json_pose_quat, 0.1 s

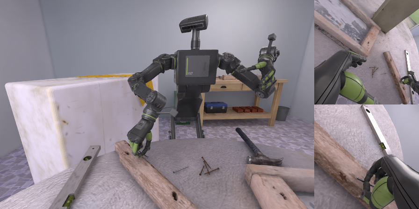R 636 -344 61, 0 0 -100, 74 -67 0, 0, tips 18 39 106, 19 52 108, 7 45 64, -10 42 58, -22 41 52. L 462 145 335, 13 -91 -40, -85 -31 42, 96, tips 15 12 123, 21 -106 124, 4 -106 125, -13 -107 122, -28 -104 102. Camera 1111 -287 395, -96 1 -27, 1 100 -2
{"right": {"position": [0.636, -0.344, 0.061], "rotation": [0.001, -0.914, -0.405, -0.003], "gripper": 0.000, "thumb": [0.018, 0.039, 0.106], "index": [0.019, 0.052, 0.108], "middle": [0.007, 0.045, 0.064], "ring": [-0.010, 0.042, 0.058], "little": [-0.022, 0.041, 0.052]}, "left": {"position": [0.462, 0.145, 0.335], "rotation": [0.445, 0.745, -0.382, 0.318], "gripper": 0.096, "thumb": [0.015, 0.012, 0.123], "index": [0.021, -0.106, 0.124], "middle": [0.004, -0.106, 0.125], "ring": [-0.013, -0.107, 0.122], "little": [-0.028, -0.104, 0.102]}}

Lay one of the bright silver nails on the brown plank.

{"right": {"position": [0.631, -0.365, 0.045], "rotation": [-0.001, -0.923, -0.385, 0.002], "thumb": [0.018, 0.042, 0.104], "index": [0.020, 0.049, 0.105], "ring": [-0.011, 0.042, 0.058], "little": [-0.021, 0.041, 0.052]}}
